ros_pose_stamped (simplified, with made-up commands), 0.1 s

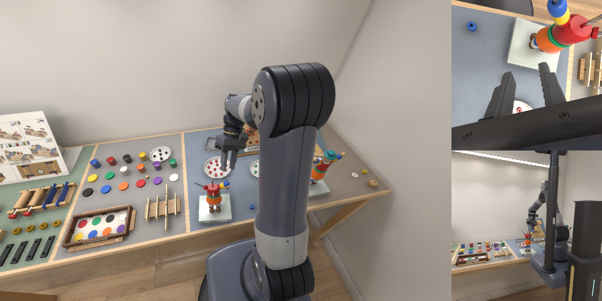R 398 48 179, -46 22 -86, -33 86 40, 32. Base. Camera 18 137 700, 66 -14 -74, -21 -98 0
pose: {position: {x: 0.3983, y: 0.0479, z: 0.1787}, orientation: {x: 0.210, y: -0.941, z: -0.165, w: 0.208}}
gripper: {position: 0.0320}
base: {forward: 0.0000, left: 0.0000, turn_left: 0.000}

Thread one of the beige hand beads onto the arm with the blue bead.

pose: {position: {x: 0.4100, y: 0.0471, z: 0.1213}, orientation: {x: 0.168, y: -0.953, z: -0.074, w: 0.243}}
base: {forward: 0.0000, left: 0.0001, turn_left: 0.000}
